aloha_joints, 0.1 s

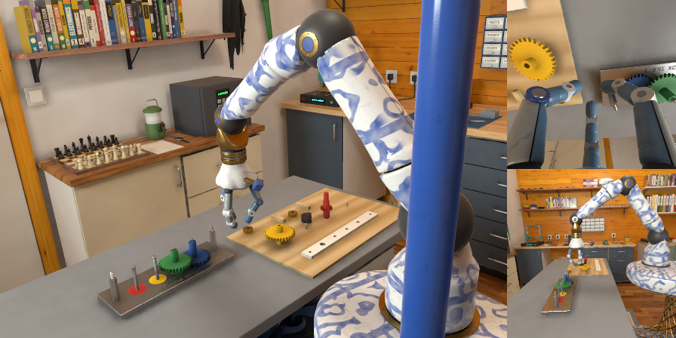R joints -22 30 -8 98 5 52 -57, 505 138 106, 2 1 -100, 35 94 1, 30, tips 0 -23 146, 20 12 146, -20 12 147. Torso joints 506. Base. Camera -392 524 573, 85 -41 -33, -46 -89 -7
[-0.390, 0.529, -0.134, 1.713, 0.092, 0.900, -0.999, 0.21, 0.000, -0.023, 0.146, 0.020, 0.012, 0.146, -0.020, 0.012, 0.147, 0.506, 0.000, 0.000, 0.000]

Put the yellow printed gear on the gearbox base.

[-0.335, 0.498, -0.191, 1.774, 0.118, 0.881, -1.090, 0.21, 0.000, -0.023, 0.146, 0.019, 0.012, 0.146, -0.020, 0.011, 0.147, 0.506, 0.000, 0.000, 0.000]
